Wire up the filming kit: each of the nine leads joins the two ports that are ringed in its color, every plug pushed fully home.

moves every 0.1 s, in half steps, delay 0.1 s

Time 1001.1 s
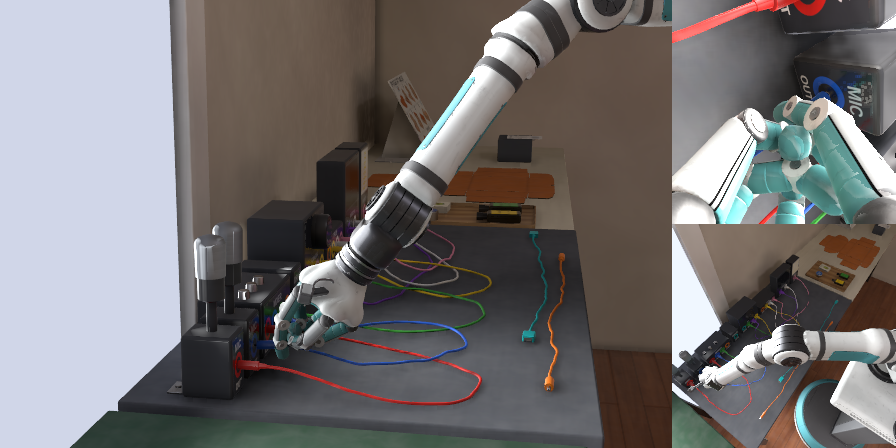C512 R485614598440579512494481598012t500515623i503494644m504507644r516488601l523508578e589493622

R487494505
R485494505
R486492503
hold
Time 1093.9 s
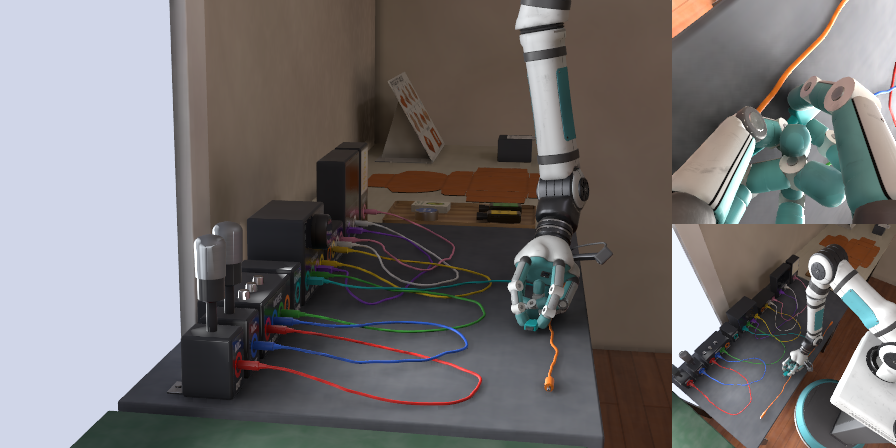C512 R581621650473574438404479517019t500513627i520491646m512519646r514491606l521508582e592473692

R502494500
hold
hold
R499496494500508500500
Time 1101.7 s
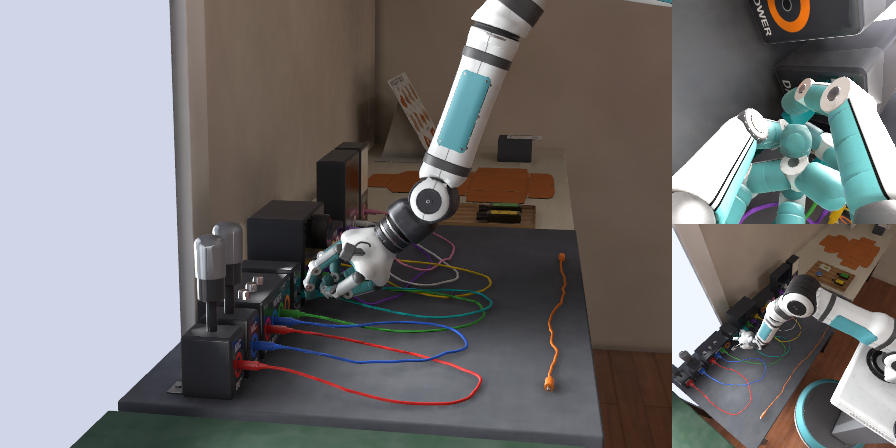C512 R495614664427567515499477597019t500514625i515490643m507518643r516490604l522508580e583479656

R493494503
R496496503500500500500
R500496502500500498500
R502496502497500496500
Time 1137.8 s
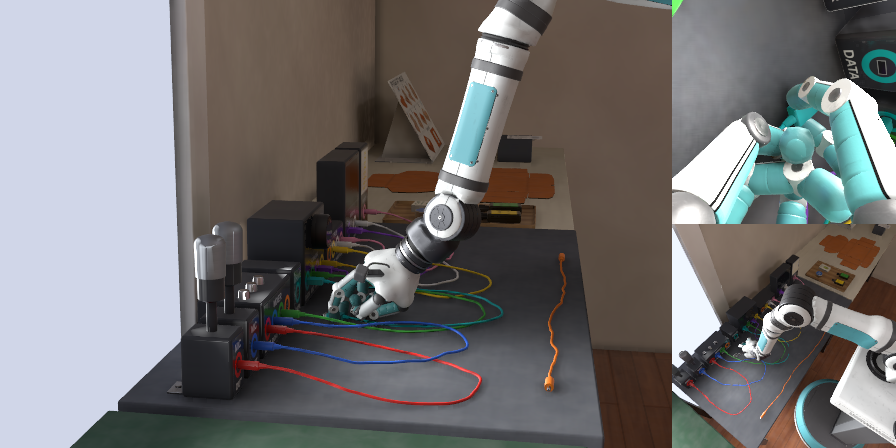C512 R507622659437573527516479596026t500519618i520491647m510519646r518487597l523508575e583482648

R508506500
R508502500
R508498500
R508494500
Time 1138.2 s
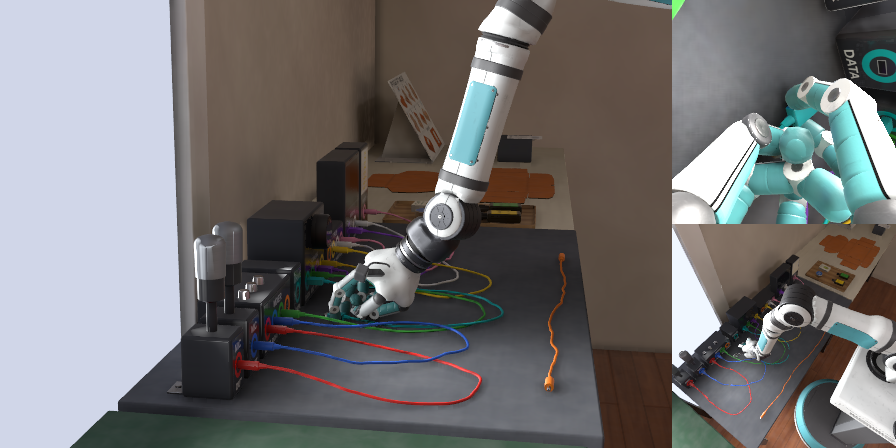C512 R507622659437573526516479596024t500520618i517490646m507518645r518487597l523508575e583481648

R506488501
R502484502
R502486502
hold
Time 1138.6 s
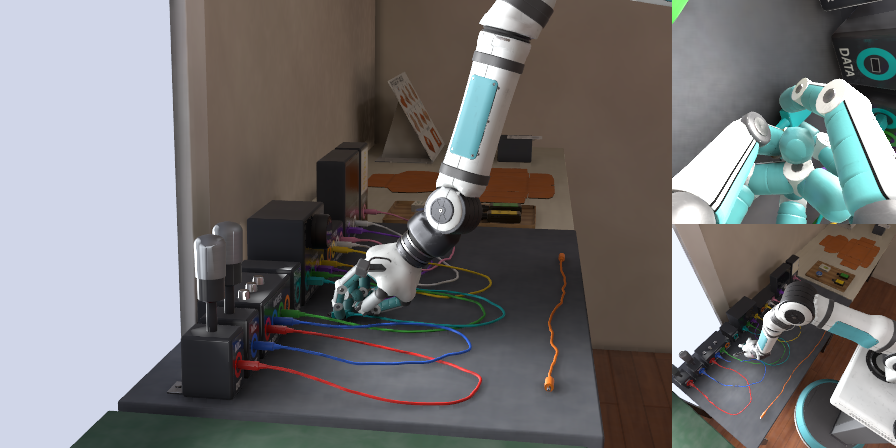C512 R508620659438574526515479596023t500519617i514489645m504516644r518487597l523508575e584478648

R502498502
hold
R500498502
R497492505498496502500
R492486510499490504500
R486480513501484508500
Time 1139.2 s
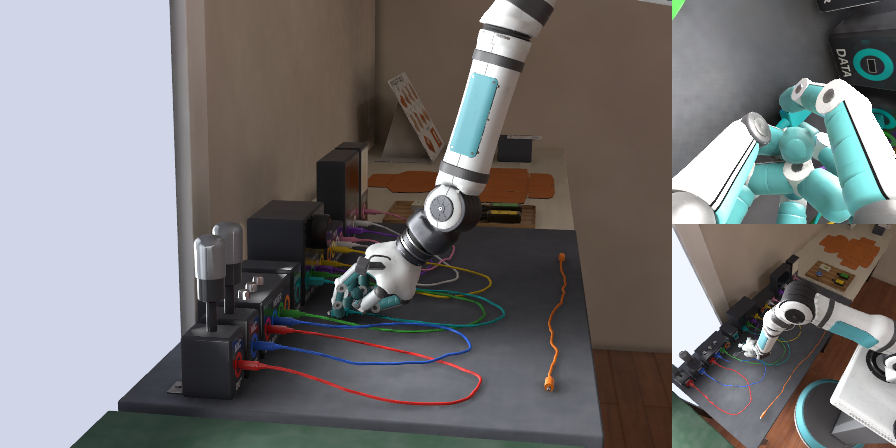C512 R507619659436573524513479597023t500519618i514489645m504516644r518487597l523508575e584478649

R481478516501482508500
R479478516500482508500
R478480514500482508500
R480484512499486504500
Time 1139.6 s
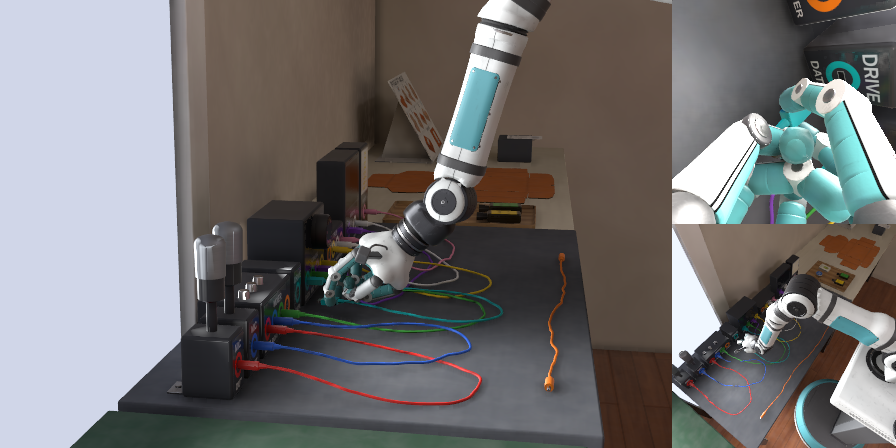C512 R503615662431570517504479598023t500519618i514489645m504516644r518487597l523508575e584476654

R479488510498490502500
R487494507500494502500
hold
hold
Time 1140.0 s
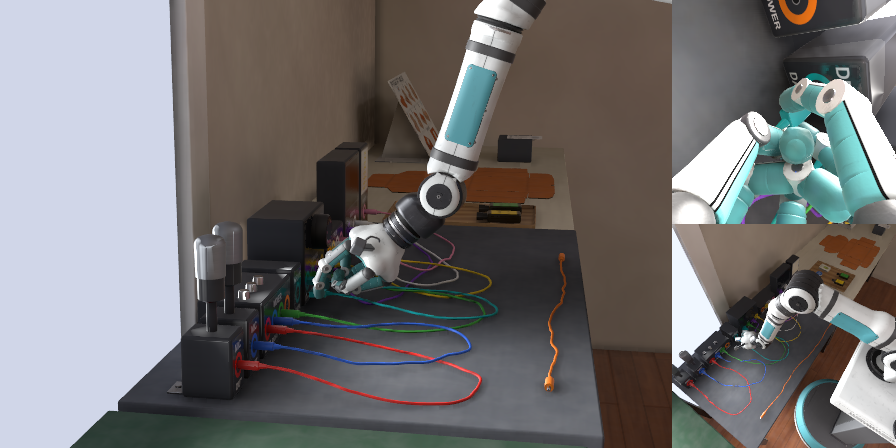C512 R498613663428568512496479598023t500519618i514489645m504516644r518487597l523508575e584476657

hold
R496496501
R490496502502500500500
R490498502
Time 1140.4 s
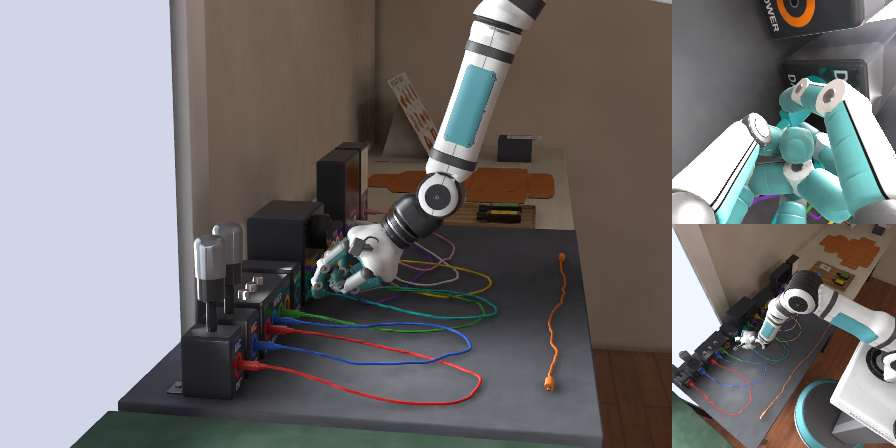C512 R497613663428568512496478598023t500519618i514489645m504516644r518487597l523508575e584477657

R494498503
R496498503
R496498503
R496498503
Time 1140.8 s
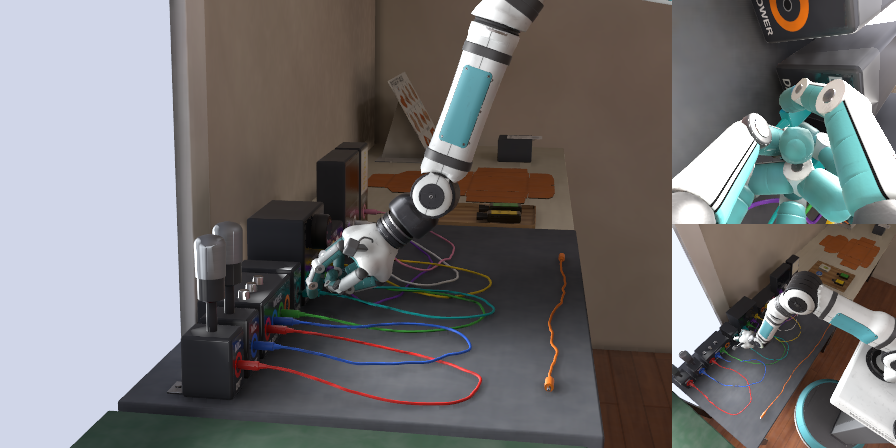C512 R495613664428568512496478597023t500519617i514489645m504516643r518487597l523508575e584477657

R497496505
R496496503500500502500
R494496501
R494498501500500502500
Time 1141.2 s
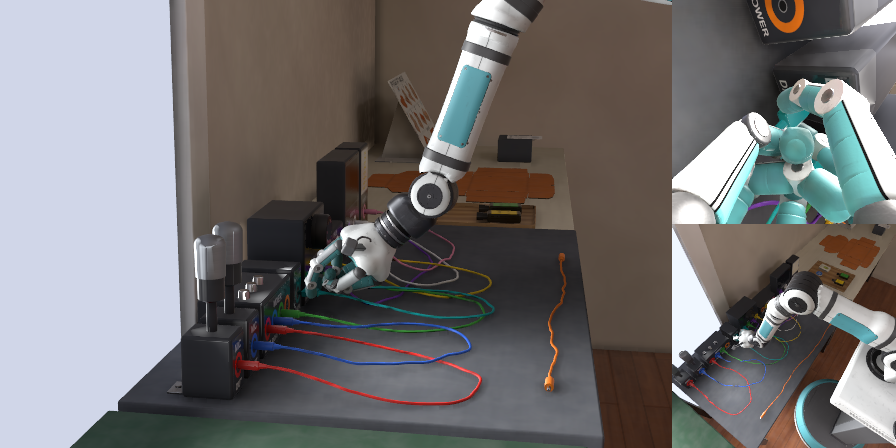C512 R495613664427568512496478597022t500519618i513488644m502516643r518487597l523508575e584478657

R494498503
R494496503500500502500
R494496503
R493498503500500502500
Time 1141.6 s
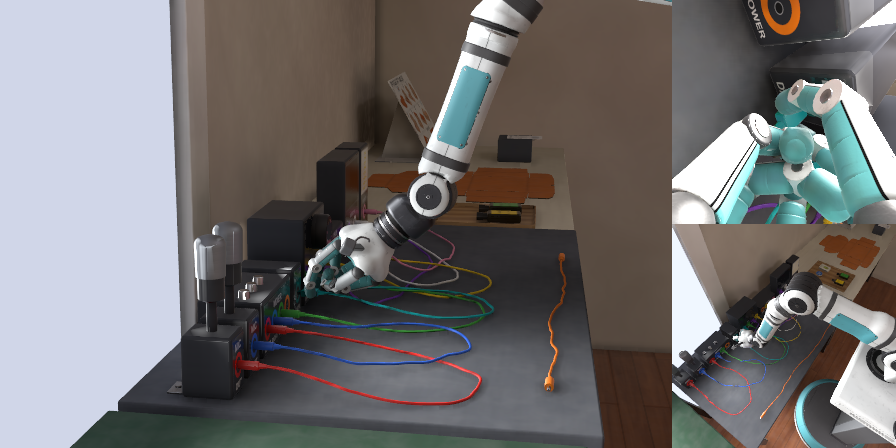C512 R494612664427567513496478597022t500520617i511488643m501515642r518487597l523508575e583478657

R493498503
R494496503500500502500
hold
hold
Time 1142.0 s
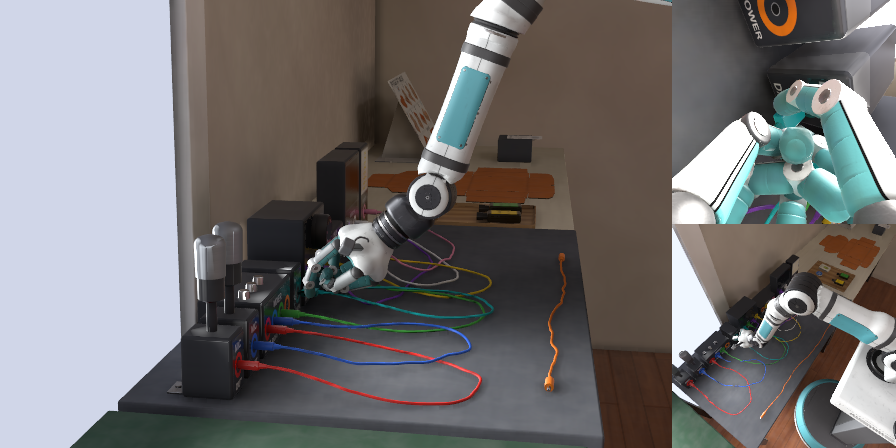C512 R493612664426566513496477597022t500519618i510487643m500515641r518487597l523508575e583478657

R494500503
R493500503
R491500504
R491498504500500502500
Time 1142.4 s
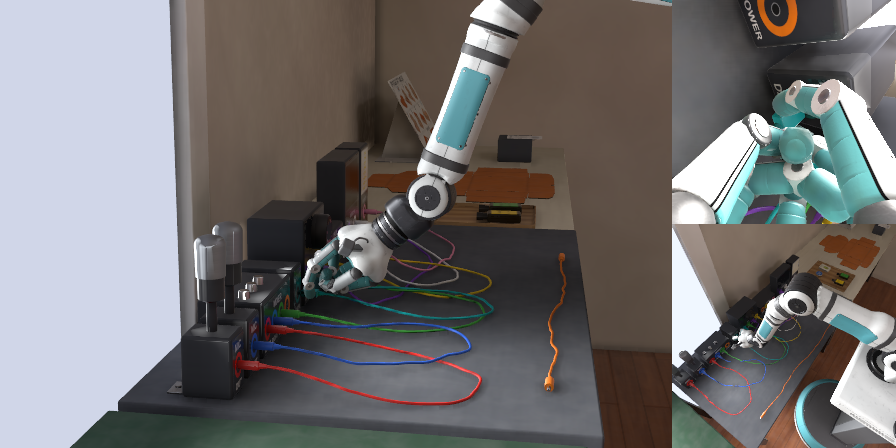C512 R493612664426566513496477597022t500520617i509487642m499515641r518487597l523508575e583479657

R491498504
R489496504498500502500
hold
R491496504500500502500
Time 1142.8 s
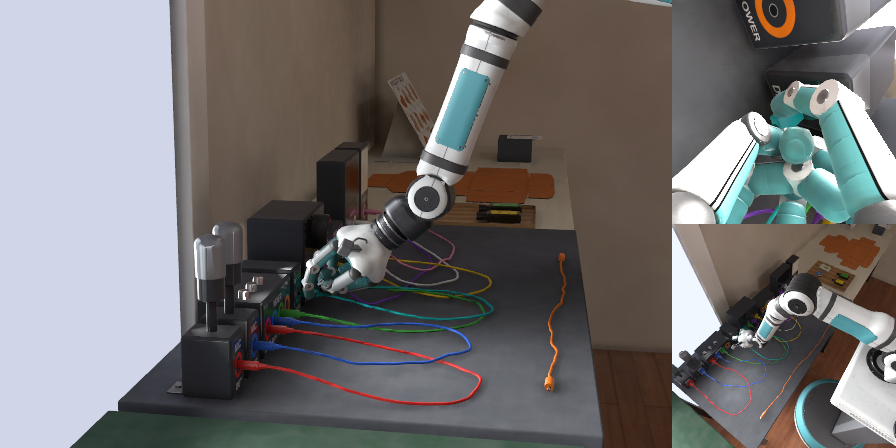C512 R492612664426566512496477597021t500520617i508487641m498514640r517487597l523507575e583479658

hold
hold
R491496506
R489496508500498502500
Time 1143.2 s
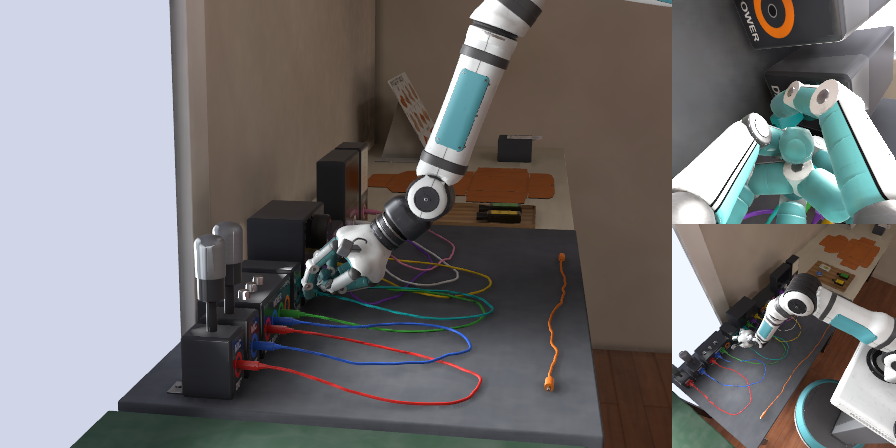C512 R492613664426566513496477597021t500520618i508487641m498514640r518487597l523508575e583479658

R487496507500496502500
R485496505
R485496505
R487496507498498500500
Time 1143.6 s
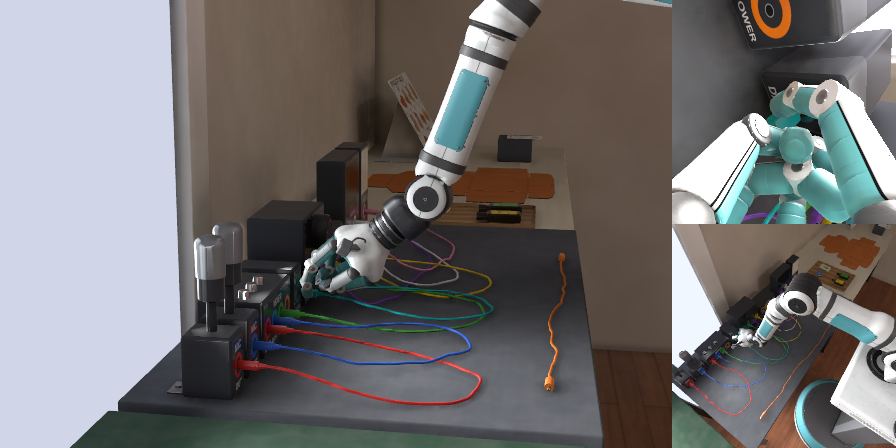C512 R491612665425565511495477597021t500520617i508487642m498514640r517487597l523507575e583480658

hold
hold
hold
R500500502
R504502499
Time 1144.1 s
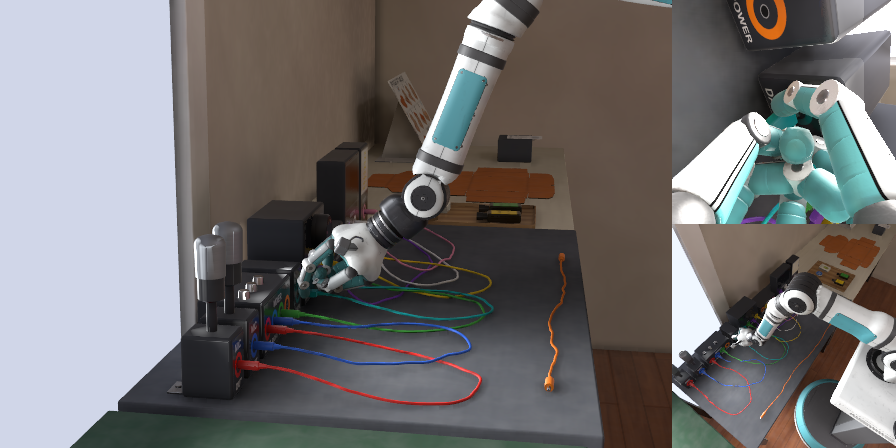C512 R491612665425566510493477597021t500519618i508487642m498514640r518487597l523507575e583480659

hold
hold
R500498502
hold
Ri505500500m506505500
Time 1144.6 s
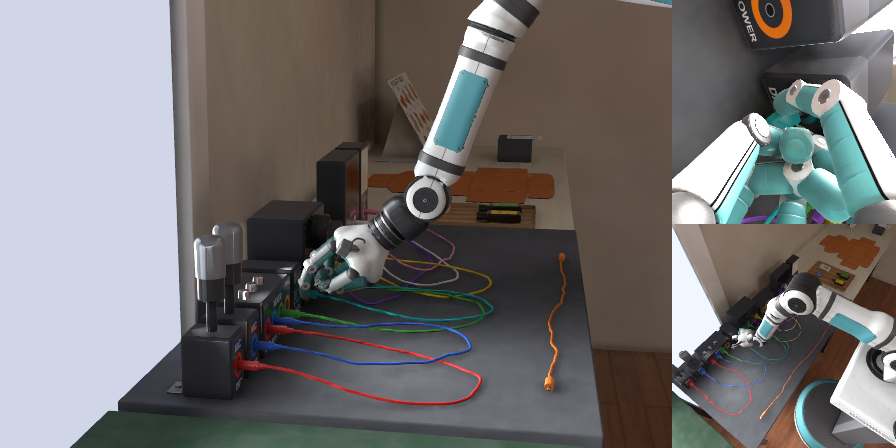C512 R491613665425565510494477597021t500520618i510487643m499514641r518487597l523508575e583480659

Ri508502500m509506500
Ri510503501m510505500
Ri510504501m511506501
Ri503502501m505503502
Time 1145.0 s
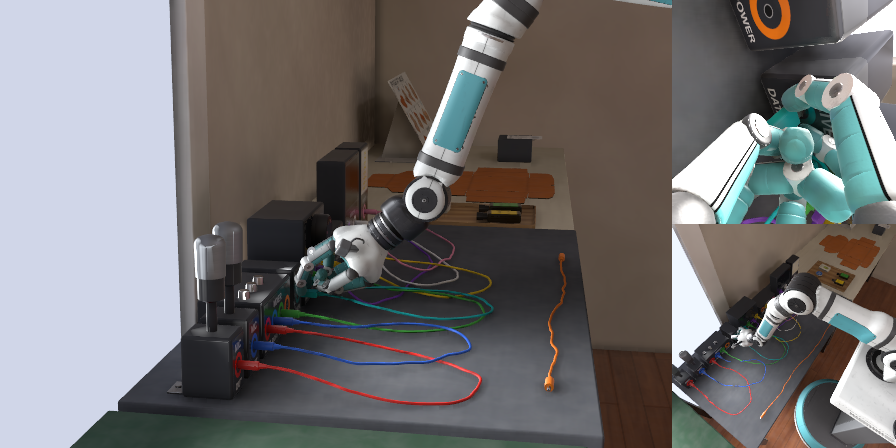C512 R491613665425565510494477597026t500520617i520490643m508519640r517487597l523507575e583480659

Ri496499500m501501504
Ri491497500m494495501
Ri493498500m491494500
Ri497499500m490494499
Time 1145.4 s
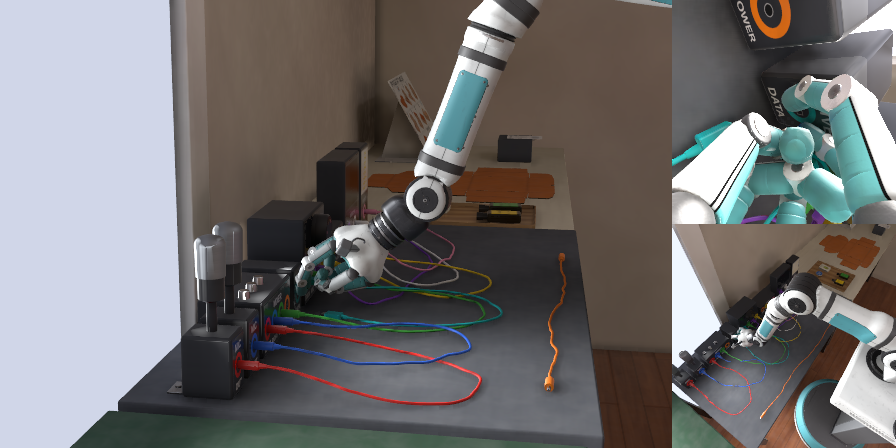C512 R491613665425565510494477597025t500520618i515488644m506518642r518487597l523508575e583480659

Ri499504501m499496502
Ri500506502m505497503
Ri500506502m507498504
Ri500504501m505498502
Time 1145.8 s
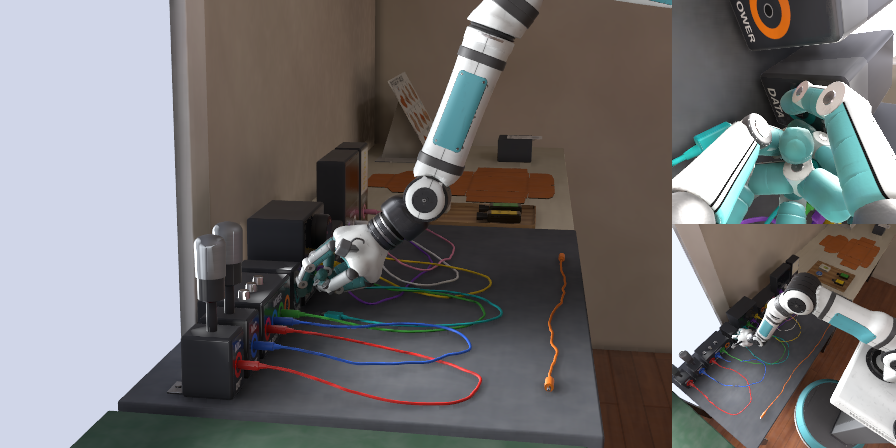C512 R491613665425565510494477597021t500520617i514493646m505513645r518487597l523507575e583480659

R504498499m503499502
R520498496500506498500
R537498491501510494500i500501501
R549496489500512492500
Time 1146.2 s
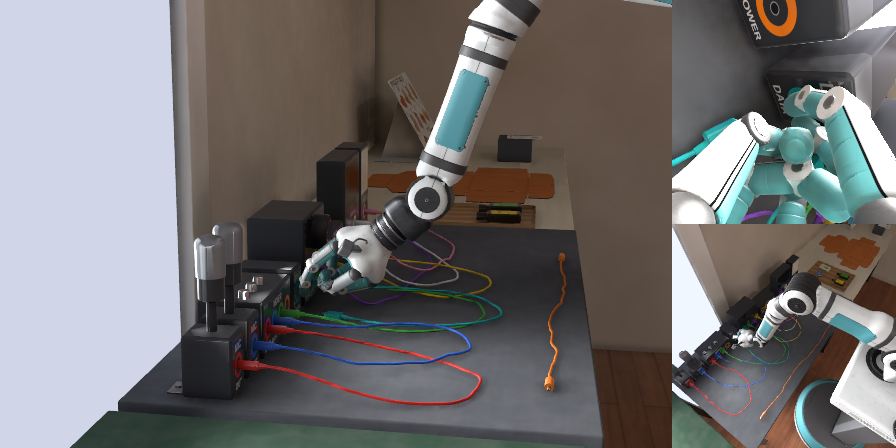C512 R495613664427567513497477597022t500519618i514495646m508512647r518487597l523507575e583478657

R551498488499514492500
R549498489499514492500
R543498490499512492500
R525498493
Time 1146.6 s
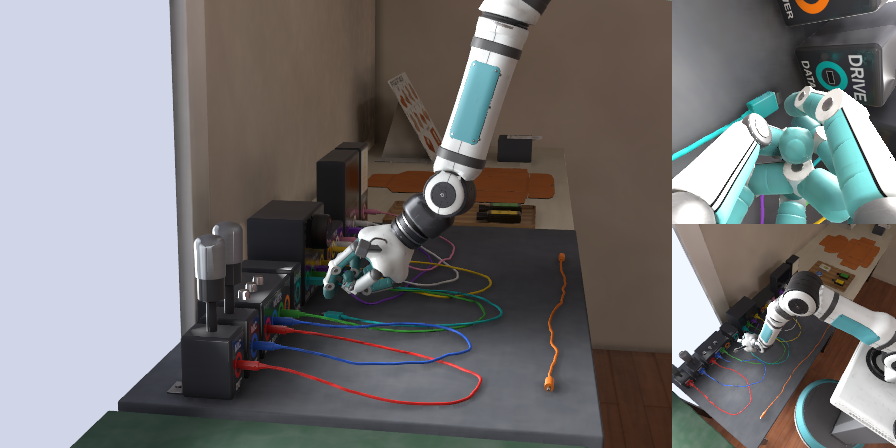C512 R505613661433571519505478597022t500520617i514495647m508512647r518487597l523508575e585473653

hold
hold
hold
Rt500499504i510497500m506508500r494498511
Rt500479523r491502516
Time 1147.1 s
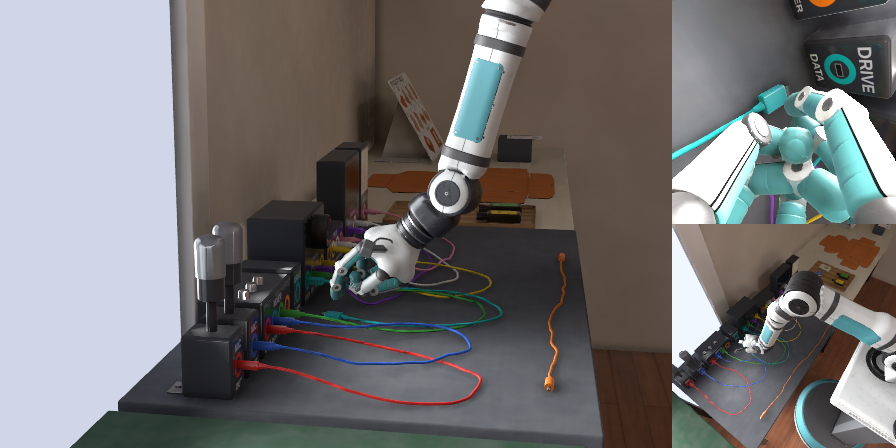C512 R506613661433572520505478597022t500519617i514495647m509512647r518486597l523507575e585473652

Rt500482513i510497500m506508500r491502516
Rt500483509i511497500m507509500r492503515
Rt500482506i510497500m507509500r497502509
Rt500481507r498502508
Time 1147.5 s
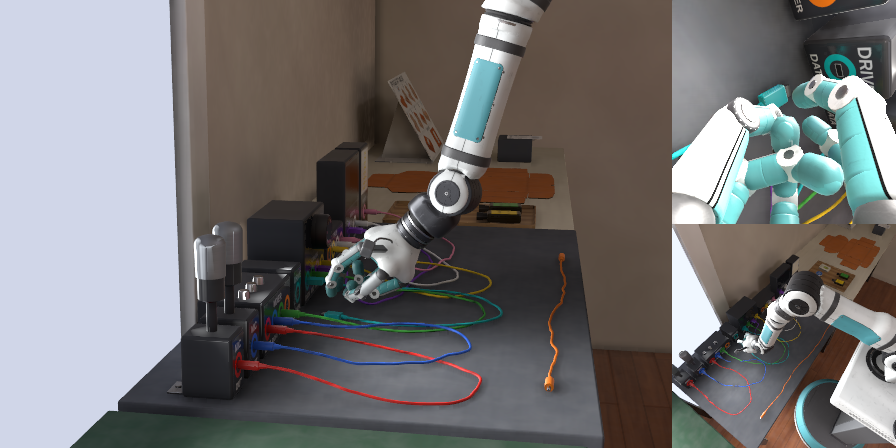C512 R506613661433572520505478597012t500501634i525492647m515521647r509488616l521507589e585473652

Rr498503508
Ri502499500r498503507
Rr498503507
Rt500497502r498502506
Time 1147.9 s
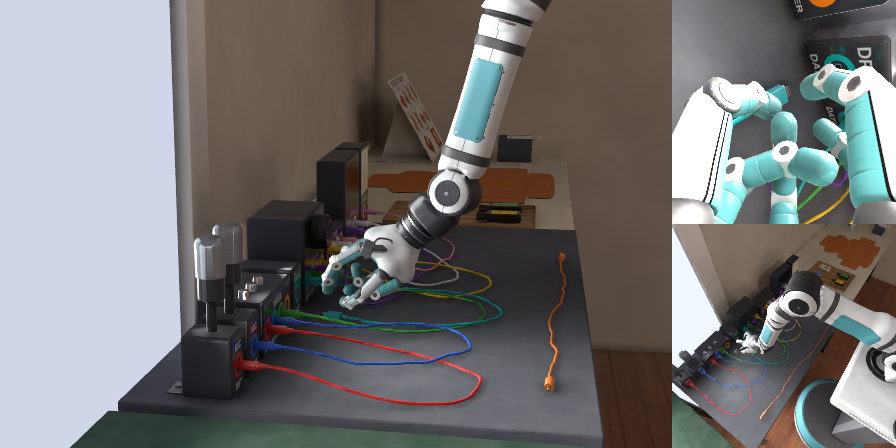C512 R506613661433572520505478597026t500483641i533490647m520528647r506492627l520507593e585473652

Rt500493505
Rt500494505
Rt500506503r504495491
Rt500522495r507491486
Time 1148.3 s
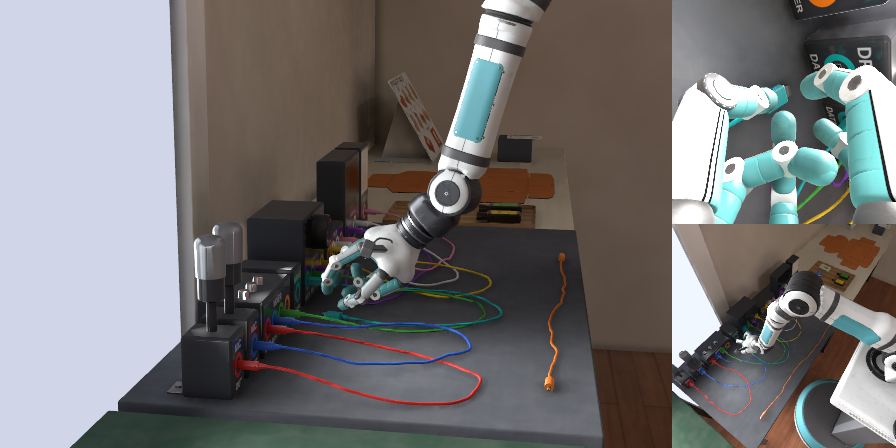C512 R506613661433572520505478597028t500477646i533489647m520528647r505493632l520507593e585473652

Rt500531482r507491485
Rt500533470r505494487
Rt500529468r502494488
Rt500524472r500494489
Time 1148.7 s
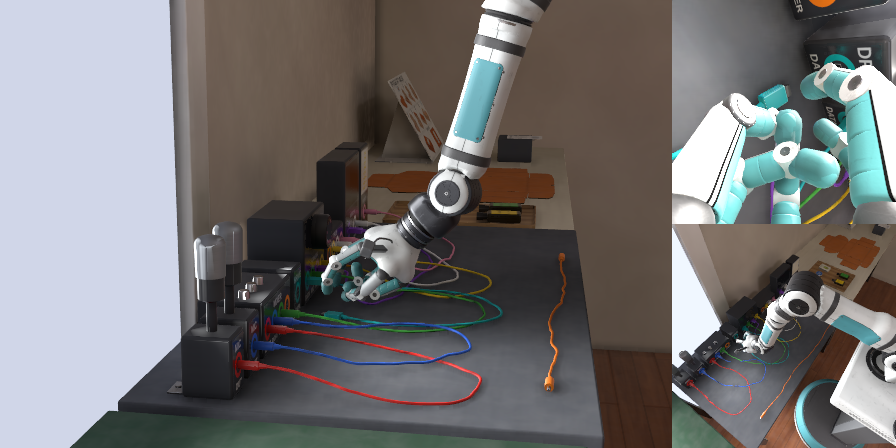C512 R506613661433572520505478597022t500503633i533489647m520528647r514488616l521507590e585473652

Rt500522473r499493488
Rt500522471r499493488
Rt500520469r499493487
Rt500518473r499493487
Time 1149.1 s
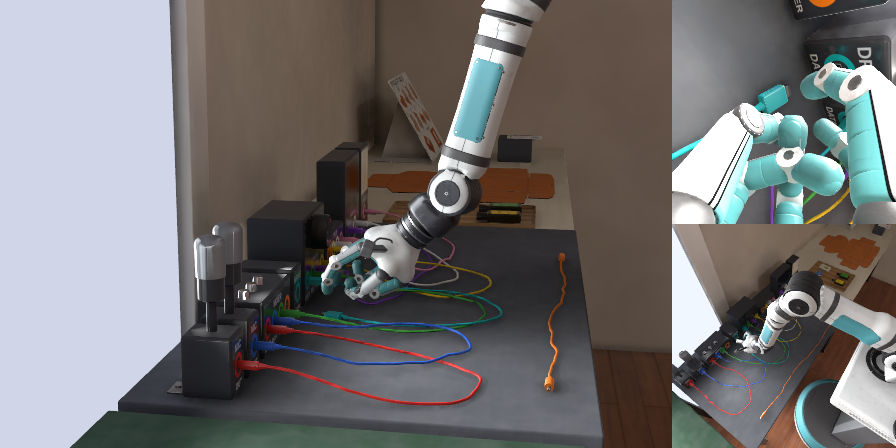C512 R506613661433572520505478597025t500510630i533489647m520528647r514489613l521507587e585473652

Rt500518475r498493487
Rt500517475r498492486
Rt500517474r498492486
R504498501500502500500t500517473r499492485
R504504499499504496500t500517472
R506512497497508493500r498492485
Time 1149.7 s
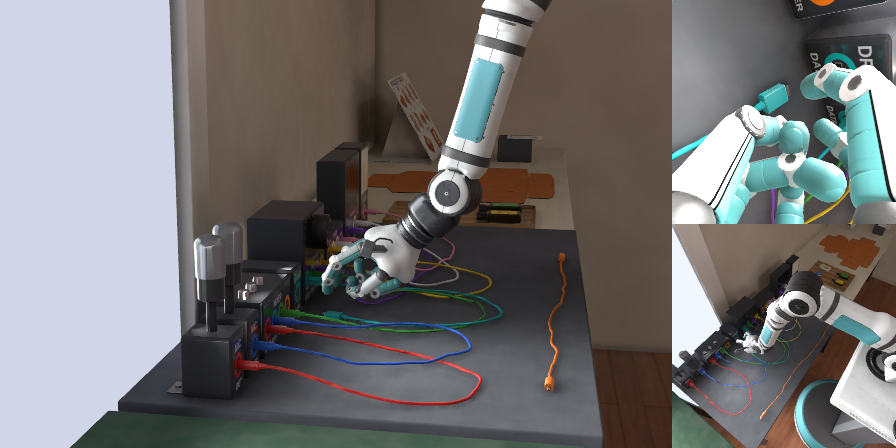C512 R506613661434572520506478597026t500511628i533489647m520528647r514491609l521508585e585473652

R509518492496510491500t500517475
R509522492496512491500r498492485
R507524495497510493500
R507524497497506494500t500516474
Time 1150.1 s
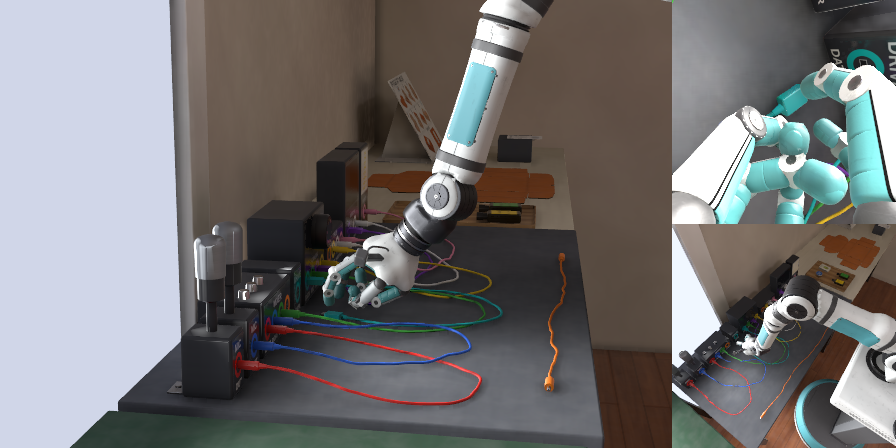C512 R508619659441577523513480597026t500512628i533489647m520528647r514491607l521508584e584476650

R504522499t500516473
R502518502t500516472r498492486
R502510502
R502500502500502500500
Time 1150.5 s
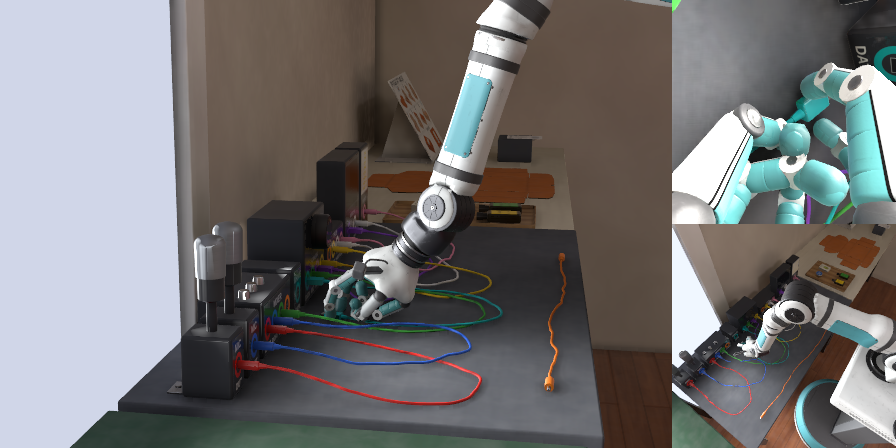C512 R508623659442578523514481597026t500511628i533489647m520528647r514491607l521508583e583480649

hold
R502498502500500500500
Ri490503500m494492500
Ri488504500m493490500
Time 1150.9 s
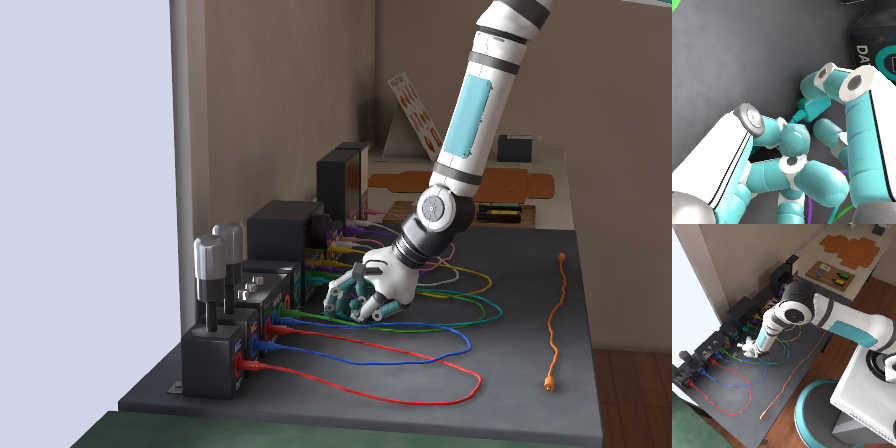C512 R508623659443578524514481597026t500511627i533489647m520528647r514491606l521508582e584480649

hold
Ri490503499m494492499
Ri487505496m492489497
Ri484507494m491486495
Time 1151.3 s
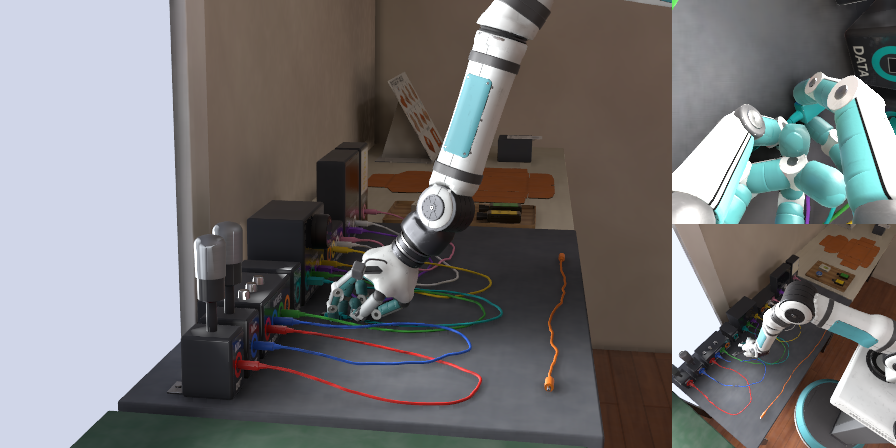C512 R508622659442578524515481597021t500512626i524491649m514521649r514490606l522508582e584479649

Rt500516475i482508491m491484492
Ri484509490m492483490
Ri487510491m495484491
Ri490511492m499484492
